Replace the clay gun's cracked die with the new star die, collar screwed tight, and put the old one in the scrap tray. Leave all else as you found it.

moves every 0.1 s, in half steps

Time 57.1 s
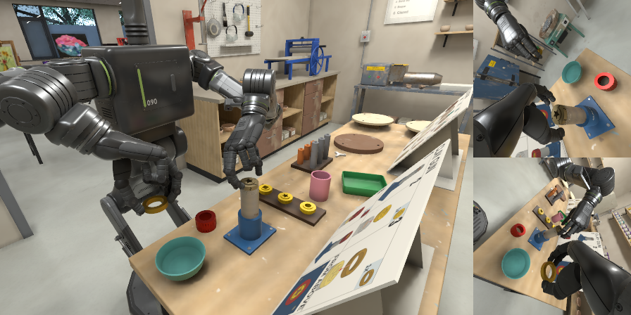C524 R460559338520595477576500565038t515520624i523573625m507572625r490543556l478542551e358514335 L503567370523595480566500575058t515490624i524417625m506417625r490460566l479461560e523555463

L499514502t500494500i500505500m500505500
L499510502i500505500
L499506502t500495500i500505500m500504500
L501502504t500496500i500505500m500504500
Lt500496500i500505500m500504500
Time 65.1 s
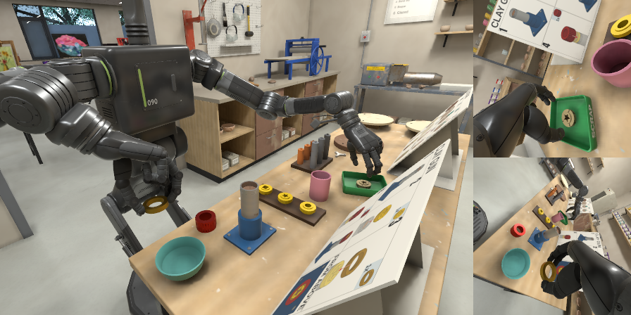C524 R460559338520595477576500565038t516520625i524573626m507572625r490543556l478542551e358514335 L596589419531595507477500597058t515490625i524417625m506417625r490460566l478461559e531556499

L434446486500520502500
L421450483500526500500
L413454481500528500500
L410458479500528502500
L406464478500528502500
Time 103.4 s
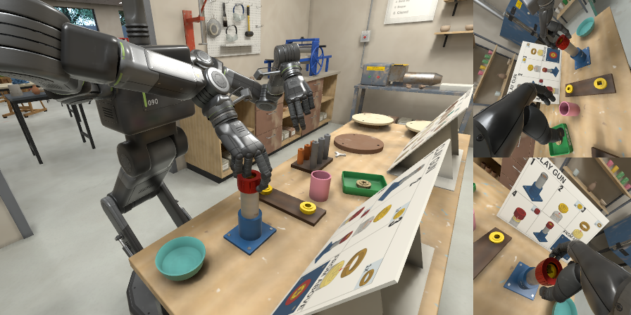C524 R503568370499600500570501429063t514508624i523585626m506586625r490541561l478540554e427494336 L545554430529595495515500599058t515490624i524417625m506417625r490460566l478461560e531551518

R498496500500396498500r500500502l500500503e422506468
R496498501500404500500r500500502l500500502e442488484
R498498500502414500500l500500502
R500496498502428500500
R500496498501436498500r500499501
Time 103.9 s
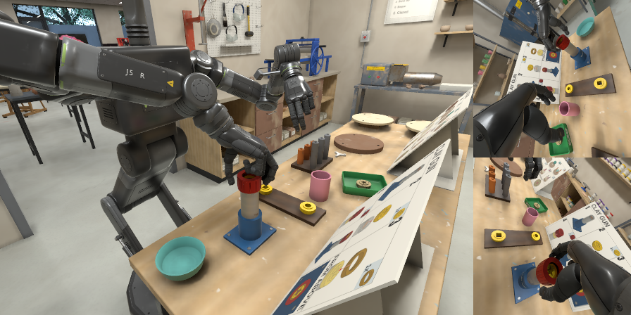C524 R503568370499600499599501512063t514508624i523585626m506586625r490541565l478540559e414493332 L546554430529595495515500599058t515490624i524417625m506417625r490460566l478461560e531551518

R500498498501436498500l500499501e489534488
R500498500502432500500e496570484 Le498500500
R498498499500428500500
R498498499500424500500l501500500
R498498500500414500500
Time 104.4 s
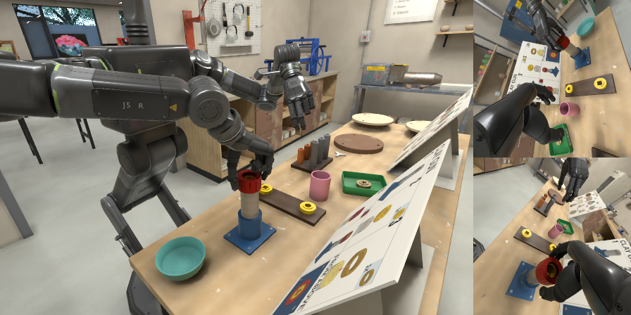C524 R503568369499600500575501567063t514508624i523585626m506586625r490540566l478539560e414507329 L546554430529595495515500599058t515490624i524417625m506417625r490460566l478461560e531551518

R499498502500402500500
R499498502500392500500
R499498502500386500500e595522540
R499498502500384500500
R499498502500384500500t501502500i500499500m500498500e600500559
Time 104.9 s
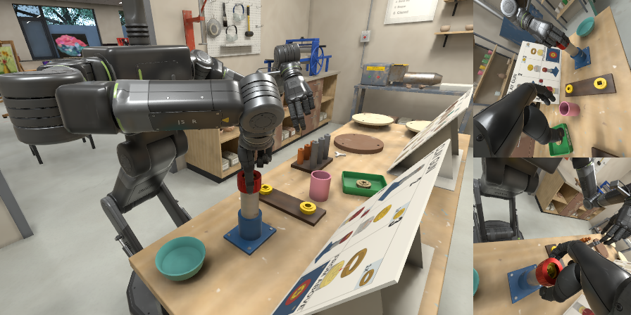C524 R503568369500600500501500600063t514508624i523585626m506586625r490540566l479539560e434515337 L546554430529595495515500599058t515490624i524417625m506417625r490460566l478461560e531551518

R498498500498382500500t501505500i500494500m500495500
R498498500498386500500t500505500i500495500m500495500
R498498500498416500500t500505500i500496500m500495500e558490549
R498498499496456501500t500504500i500495500m500495500
Rt500506500i500498500m500498500
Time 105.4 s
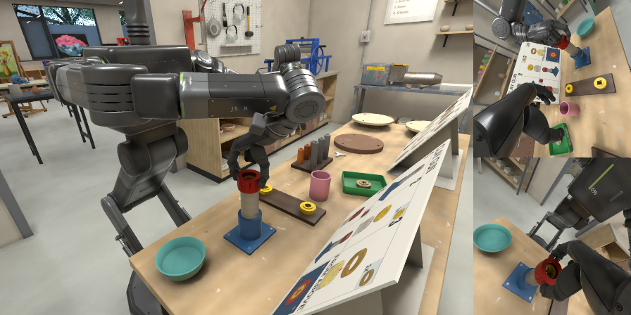C524 R504568370500600501422499563052t515512624i523579626m506579626r490540566l479539560e450514349 L546554430529596495515500599058t515490624i524417625m506417625r490460566l478461560e531551518

R498498499498500500500t500516498i500494499m500494498r500501498l500500498
R498498499498538500500t501526495i499489498m500490497r500500497
R498500499498582499500t502527495i499488498m500489497r500500497l501500497
R496498499500610498500i499486498m499487497r500500497e422504437
R496498499501618498500t502523496i499488498m499488497r500500497l501501497
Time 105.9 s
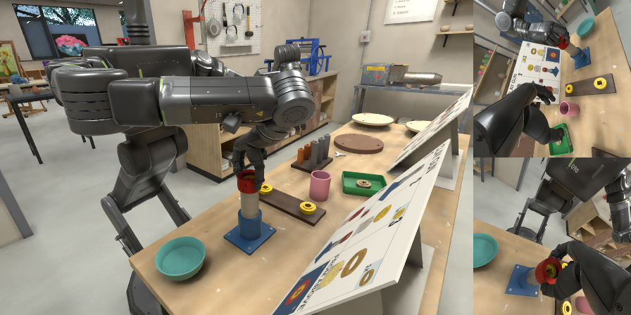C524 R504568369500600499459501591048t515515624i524578625m506578625r490540563l479539557e442515342 L546554430529596495515500599058t515490624i524417625m506417625r490460566l478461560e531551518

R496498499500618500500t502520497i499490499m500490498r500500497e400496441
R498498499500618500500t502517497i499491499m500492498r500500497l500500498
R498500499500616498500t502515498i499492499m500493499r500500497l500500498e403478458
R498500499500614498500t502513498i499493499l500500498e416462470
R496498499500600498500r500501498l500501498e434446482
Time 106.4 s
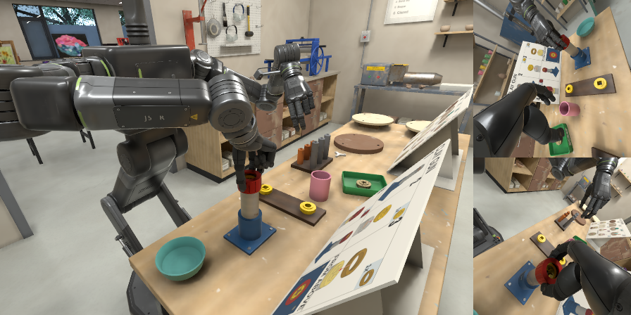C524 R504568369499600499557501582048t515515624i524578625m506578625r490540558l479540553e418510330 L546554430529595495515500599058t515490624i524417625m506417625r490460566l478461560e531551518

R496500499500584498500t502512498i499493499
R498500499500572498500l500501499e473442501
R498500500500570498500t502513498r499501499l500501499
R496498501500566498500t502515498i499492499e504434516
R496498501500566500500m500492498r499501499
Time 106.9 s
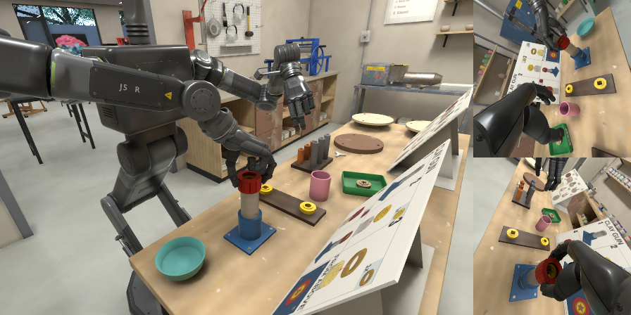C524 R504568369500600500594500534048t516514624i524578625m506578625r490541557l478541551e413496331 L546554430529595495515500599058t515490624i524417625m506417625r490460566l478461560e531551518

R496500501499566502500r500502499
R496500501498572500500
R496498501498582500500
R496498501500592500500t502516498
R498498500500604500500i499491499e576492532
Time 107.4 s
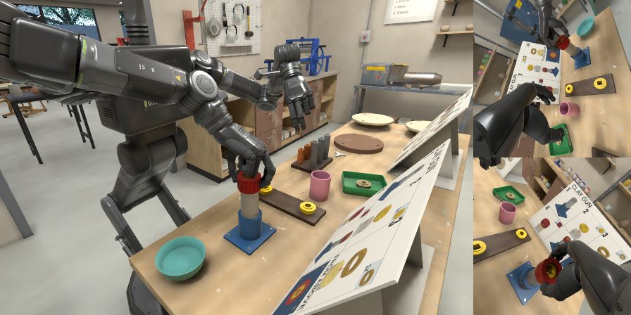C524 R504568370500600501596501471048t516515624i524578625m506578625r490543556l478541551e420493334 L546554430529595495515500599058t515490624i524417625m506417625r490460566l478461560e531551518

R498498500498614500500
R498498500498618500500t501515498e601496555
R498498500498618500500
R498498500499620502500e586514557
R496498501499608502500t501511499i499495499m500495499
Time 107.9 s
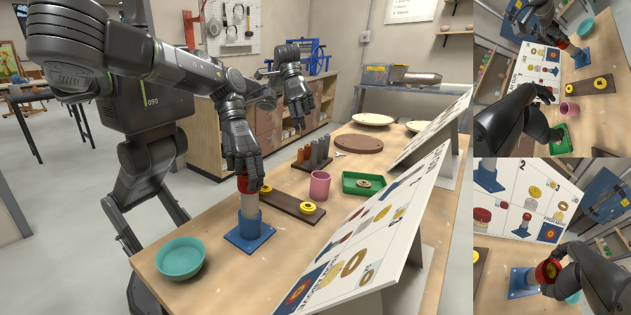C524 R504568369501600501528500404048t515514624i524577625m506578625r490543556l478541551e442493346 L546554430529595495515500599058t515490624i524417625m506417625r490460566l478461560e531551518

R496498501499568502500t501503500i500499500m500499500
Rt501500500i500501500m500501500
R496498499500502500500t501499500i500501500m500501500
R496498501500484500500t501498500i500502500m500502500
R498498499500446500500t501498500i500503500m500502500e473484482
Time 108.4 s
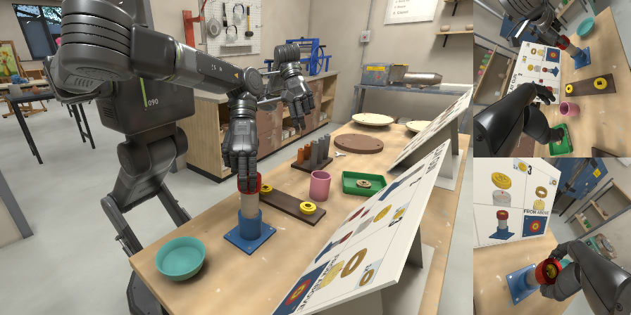C524 R503568370500600500492500400052t516512624i524580625m506580625r490543556l478541551e447495349 L546554430529595495515500599058t515490624i524417625m506417625r490460566l478461560e531551518

R498498499500408500500t500495500i500506500m500505500r500499502l500499501
R496498499500388500500r500498504l500499503e426480453
R496498501500384500500t499497500r500497505l500499503
R496498501500384500500r500499506l501499505
R496498499500386500500m500501500e405508452
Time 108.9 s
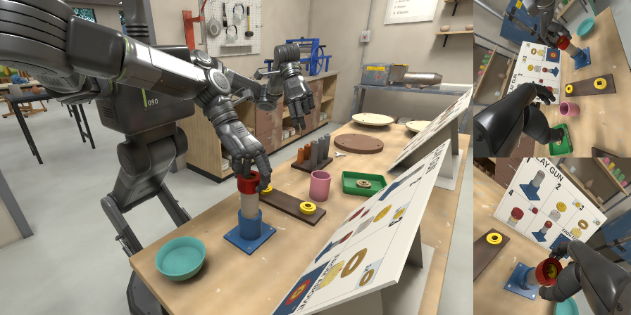C524 R504568370499600500574500433062t515508624i524585625m506585625r490540561l478540555e429492338 L545554430529595495515500599058t515490624i524417625m506417625r490460566l478461560e531551518

R498498499500394500500r500501503l500500503
R498496500502400500500t500501500r500500502l500500502e437490481
R498498500502414500500r500500502l500500502
R500496498501428498500
R500498498501436498500r500499501
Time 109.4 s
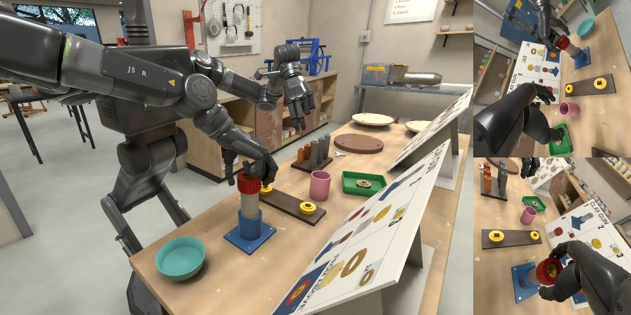C524 R503569370499600499600501503062t515508624i524585625m506585625r490541565l478540559e415491333 L546554430529595495515500599058t515490624i524417625m506417625r490460566l478461560e531551518

R500496498502438500500e486532487
R500496500500436500500e489568480
R498498500500432500500l500499501e498592482
R496500501500430500500e510596489
R498498500501420498500e525588500
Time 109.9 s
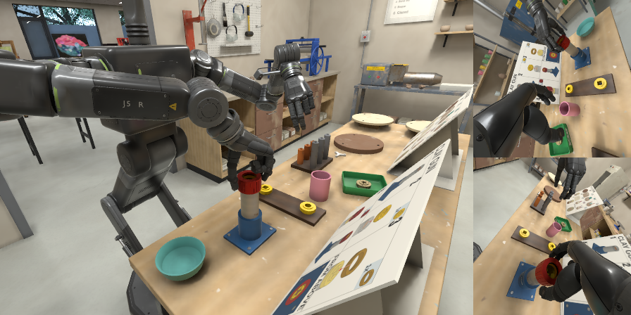C524 R504568369499600500579501561062t515508624i524585625m506585625r490540566l478539560e414507329 L546554430529595495515500599058t515490624i524417625m506417625r490460566l478461560e531551518

R498500500500406500500
R498498500500394500500
R499496502500386500500
R499498502500382500500e601512549
R499498502500384500500e603490557
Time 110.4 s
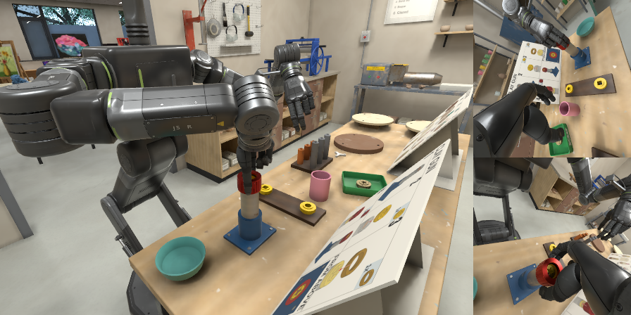C524 R503568369500600501498499600062t515508624i524586625m506585625r490540566l478539560e432518336 L546554430529595495515500599058t515490624i524417625m506417625r490460566l478461560e531551518

R498498500498384500500t500505500i500495500m500495500
R500498500496384499500e589482566
R500498500496402501500t500505500i500495500m500495500
R498496499496442501500t500499500i500495500m500495500e540482535
R497498497496476501500t500502500i500499500m500499500
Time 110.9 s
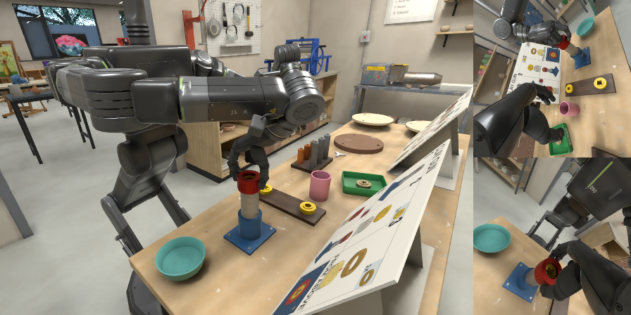C524 R504568370500600501423499564053t515512624i524580625m506579625r490540566l478539560e450515349 L546554430529596495515500599058t515490624i524417625m506417625r490460566l478461560e531551518

Rt500512499i499496500m500496499r500501498l501501498e506482507
R497498497498500500500t501523497i499490499m500492498r500500497
R498498499t502530494i499486498m500487497r500500497l501501497
Rt503526495i499488498m500488497r500500497
Ri499486498m500486497r500500497l500500498
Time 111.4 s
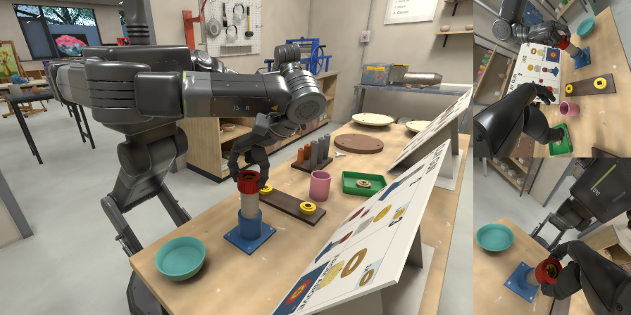C524 R504568370499600500422499562047t515516624i524578625m506578625r490540563l479540557e451513350 L546554430529596495515500599058t515490624i524417625m506417625r490460566l478461560e531551518

Rt502521496i499488498m500488498r500500497l500500498
R496498499500506498500t502518497i499491499m500491498r500500497l500500498
R496498499500542498500t501515498i499492499m500493499l500501498
R498498499500586500500t501514498i499493499m500494499r500501497l500501498e448500455
R498498499500610500500t501513498i499494499l500501498
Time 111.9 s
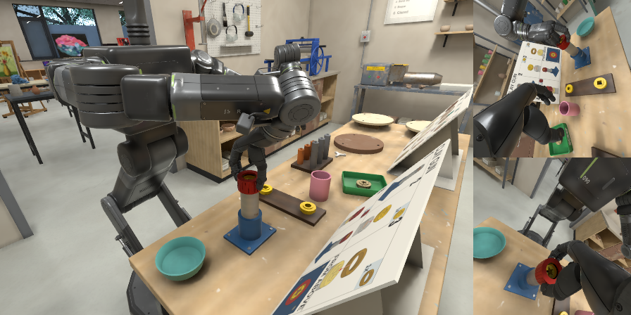C524 R504568370500600500443500582048t515515625i524578625m507578625r490540559l479541554e446514345 L546554430529596495515500599058t515490624i524417625m506417625r490460566l478461560e531551518

R498498499500618500500t502512498l500501498
R496498499500620498500t502511499r499501499l500501498e400498439
R496498499500618498500t502512499e396480448
R496498499501616498500t502513498r499501499
R498498499501614498500e419454473
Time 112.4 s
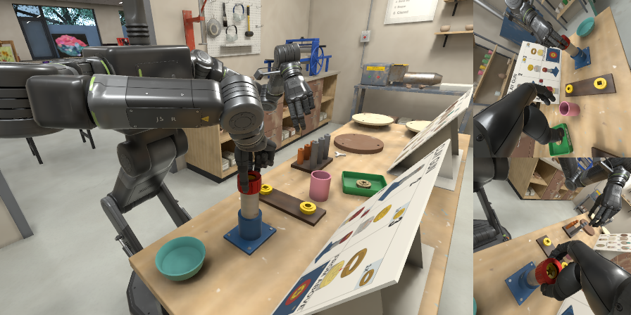C524 R504568370499600499542501591048t515514624i524578625m506578625r490542557l478542551e422511332 L546554430529595495515500599058t515490624i524417625m506417625r490460566l478461560e531551518

R498500499500598498500
R496498499500582498500e465436499
R496498499500570498500i499492499m499492498r500501499
R496498499500566500500t502513498
R496498501500564500500e503456512
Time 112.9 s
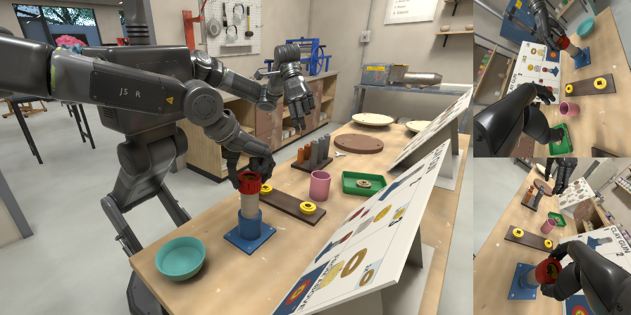C524 R504568369500600500592500540048t515515624i524578625m506578625r490543556l478542551e413496331 L546554430529596495515500599058t515490624i524417625m506417625r490460566l478461560e531551518

R496498501500562500500t502514498e504476507
R496498501498562500500
R496500501498568500500
R496498501498580500500
R496498501498590500500
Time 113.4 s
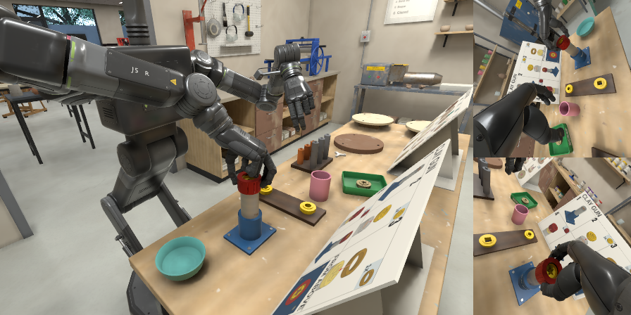C524 R504569369500600501598501481048t516515624i524578625m506578625r490543556l478542551e417493333 L546554430529595495515500599058t515490624i524417625m506417625r490460566l478461560e531551518

R498498500498600500500e573498529
R498498500498612500500
R498498500498616500500e598496552
R498498500498618500500i499491499
R498498500498618500500t500514498e589512558
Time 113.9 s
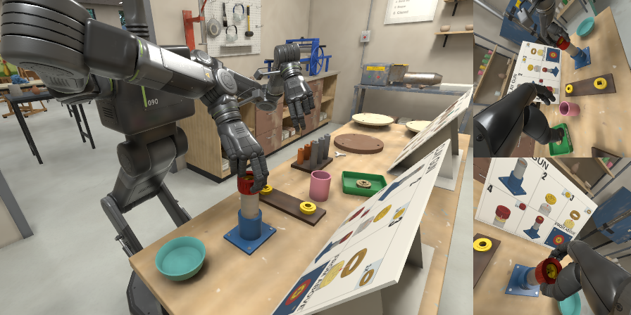C524 R504569369500600501541501409048t516515624i524578625m506578625r490543556l478542551e437493343 L546554430529595495515500599058t515490624i524417625m506417625r490460566l478461560e531551518

R498498500498614500500t500512499i499493500m501494499
R498498500498576500500t500505500i500498500m500498500
Rt501500500i500501500m500501500
R496498501500504500500t502499500i500502500
R496498501500490500500t502498500i500502500m500502500
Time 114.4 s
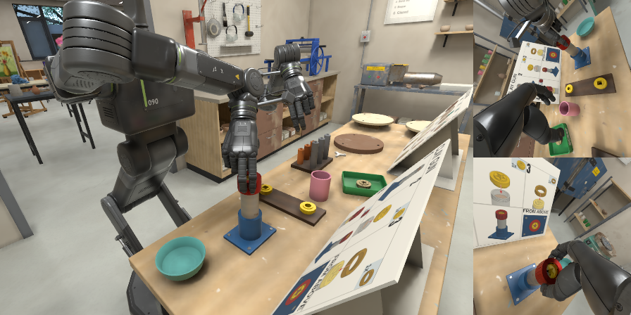C524 R504569370500600500488500401051t515513624i524580626m506579625r490543556l478542551e447496349 L546554430529595495515500599058t515490624i524417625m506417625r490460566l478461560e531551518

R498498499500454500500t501498500i500502500m500502500e478482487
R498498499500414500500t500495500i500505500m500505500r500500501l500500501
R496496499500390500500m500506500r500499504l500498504
R496498499500386500500t499497500m500504500r501497505l500499503e416492447
R498498499500384500500r500498506l501498505
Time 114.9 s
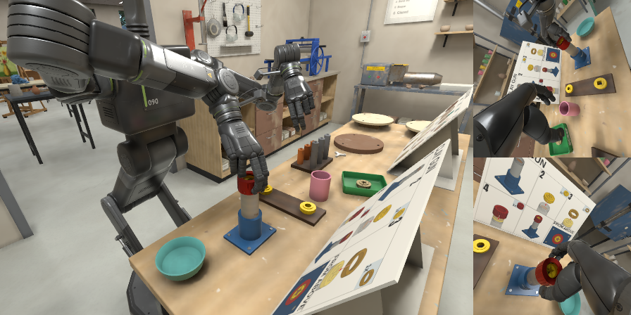C524 R504569370500600500556500417062t516508624i524585626m506585625r490541559l478540554e434493341 L546554430529595495515500599058t515490624i524417625m506417625r490460566l478461560e531551518

R498498500500386500500r500500504l500500503e408502453
R498498500500392498500r500500504l500500503
R498496499500402498500r500500502l500500502e434496477
R496498499502412500500r500500502e456486490
R498496499502424500500r500500502
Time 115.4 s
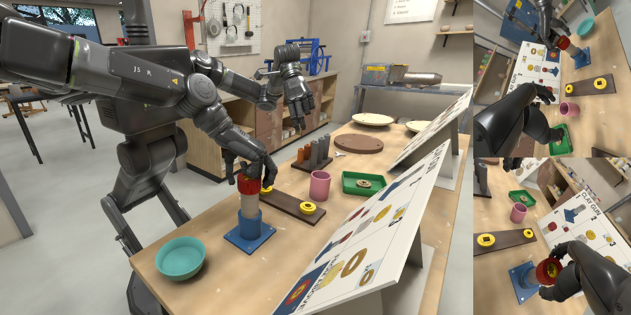C524 R503569370499600499599501486062t515508624i524585626m506585625r490540564l478540558e416492333 L546554430529596495515500599058t515490624i524417625m506417625r490460566l478461560e531551518

R500496500501434498500l501500501
R500496500501438498500e487528489
R500498498500438500500e487562481
R500498498500434500500l500499501e495592481
R498498500500430500500e505596486 Le500496502
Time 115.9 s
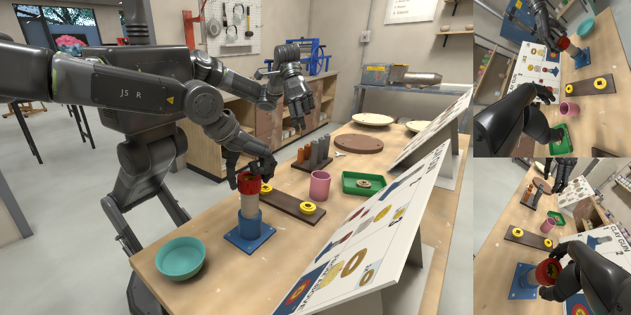C524 R504569369499600500587501549062t515508624i524585626m506585625r490540566l479540559e413502330 L546554430529595495515500599058t515490624i524417625m506417625r490460566l478461560e531551518

R496500501500422500500e520592497
R498496500500408500500
R498500500500396500500
R500496502502388500500
R499498502500384500500e598512545
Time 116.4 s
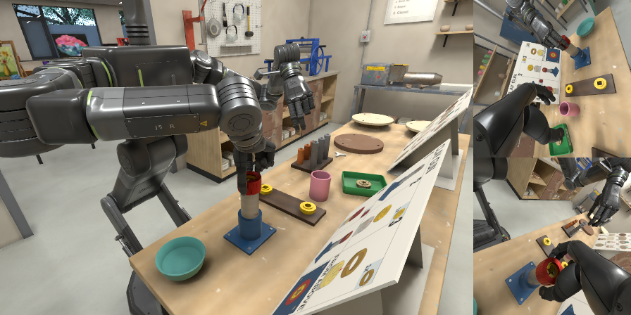C524 R503569369500600500523500597062t515508624i524585626m506585625r490540566l478539560e426518333 L546554430529595495515500599058t515490624i524417625m506417625r490460566l478461560e531551518

R499500502500384500500e601494555
R498498500498384500500t500504500i500496500m501496500
R500498500498384500500t500505500m501495500e591482568
R500496500496396501500t500505500i500495500m500495500
R498496499496432501500t500504500i500495500m500495500
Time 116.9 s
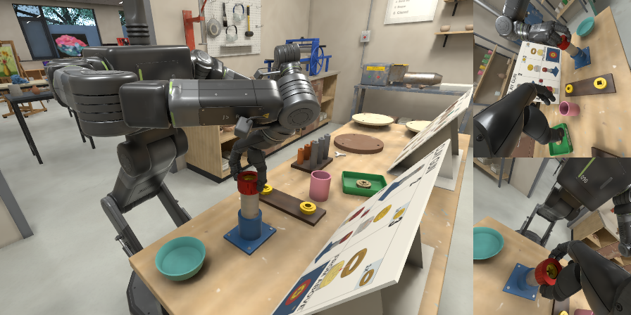C524 R504569370500600502431499572054t515512624i524581626m507581625r490540566l478539560e448516348 L546554430529595495515500599058t515490624i524417625m506417625r490460566l478461560e531551518

R498498499496470501500t499500500i499499500m500499500
R497498497t500509499i499497499m500497499r500500499l501500499
R498498499498512499500t501520497i499492499m500493498r500500497l501500497
R498498499498556499500t502531494i499487498m499487497
R496498499498596499500t502527494r500500497l501500497e439504447
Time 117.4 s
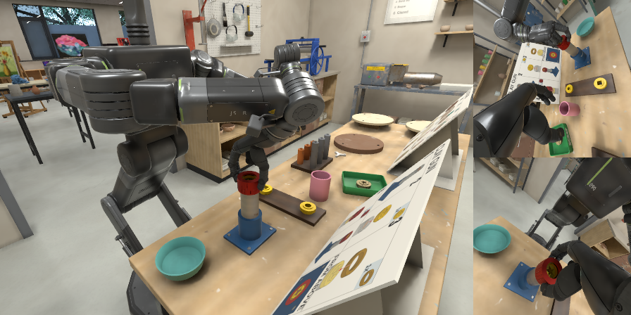C524 R504569370500600500432500574048t515515624i524578625m506578625r490540564l479539557e448516347 L546554430529595495515500599058t515490624i524417625m506417625r490460566l478461560e531551518

R496498499500614500500t502527494i499486498m499486497r500500497l501500497
R496498499500618500500t502524495i499487498m500488497r500500497e404500438
R496498499500620498500t502521497i499489499m500489498r500500497l500500498
R496498499500618498500t502518497i499491499m500491498r500500497l500500498e397488450
R498498499501616498500t502515498i499492499m500493499
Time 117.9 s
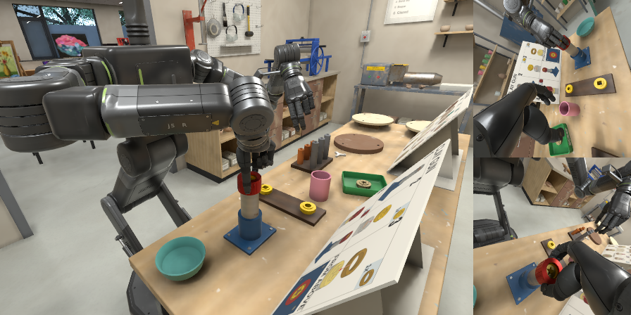C524 R504569370499600499528501596048t514515624i524578625m506578625r490540560l479539554e425516333 L546554430529596495515500599058t515490624i524417625m506417625r490460566l478461560e531551518

R498498500500608498500t502512498i499494499m500494499r500501498l500501498e423454474
R498498500500594498500t502511499e445424487
R498498500500580498500r499501498e472402503 Le500502498
R498498499500570498500t502513499r499501499l500501499e491408513
R496498499498564500500t502515498i499493499m500493499
